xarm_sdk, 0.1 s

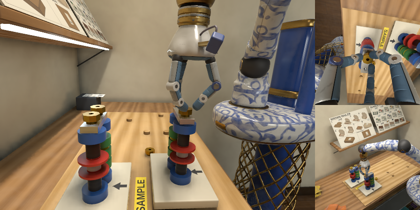R 522 271 210, 0 -1 -100, 79 -61 1, 26, tips 0 -20 143, 20 2 143, -12 19 144. Base. Camera 713 600 300, -35 -91 -25, -94 35 4
arm.set_servo_cartesian([522.3, 270.8, 210.2, 179.7, 0.1, 52.5])
arm.set_gripper_position(154)
arm.move_thumb(0.0, -20.4, 143.5)
arm.move_index(19.9, 1.7, 143.4)
arm.move_middle(-11.5, 19.1, 143.9)
base.move(0.0, 0.0, 0.0)

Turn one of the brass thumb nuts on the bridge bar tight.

arm.set_servo_cartesian([522.4, 271.0, 211.9, 179.7, 0.2, 77.0])
arm.set_gripper_position(187)
arm.move_thumb(0.0, -23.4, 145.5)
arm.move_index(22.9, 8.7, 145.4)
arm.move_middle(-18.5, 17.1, 145.9)
base.move(0.0, -0.1, 0.0)
